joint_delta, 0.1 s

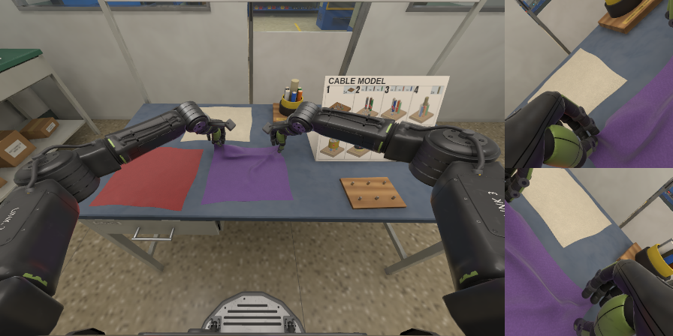R joints 86 27 -97 76 64 -49 41, 640 -95 849, 3 0 -100, 95 32 3, 28, tips 15 26 125, 21 68 125, 4 69 125, -12 69 122, -27 70 109. L joints 76 30 -80 77 53 -57 42, 648 127 853, 5 -1 -100, -98 20 -5, 0, tips 16 -46 122, 22 -57 126, 4 -55 124, -13 -52 122, -28 -54 109. Torso joints 355. Base. Head 0 48. Camera 103 0 1321, 67 0 -74, 0 -100 0

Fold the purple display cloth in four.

R498495504482525509457512t500494500i500506500m500506500r500506500l500506500 Lt501486493i498512495m500503499r500499500l500500500 B500500500
